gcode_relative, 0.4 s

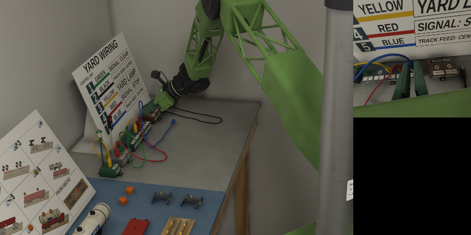R 1142 -19 74, 56 58 -59, 77 -63 12, 10. Base. Camera -586 689 945, 81 -39 -44, -46 -88 -7

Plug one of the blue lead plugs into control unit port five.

G91 G1 X4.5 Y5.8 Z-15.5 A3.7 B3.1 C-3.5 S0.0
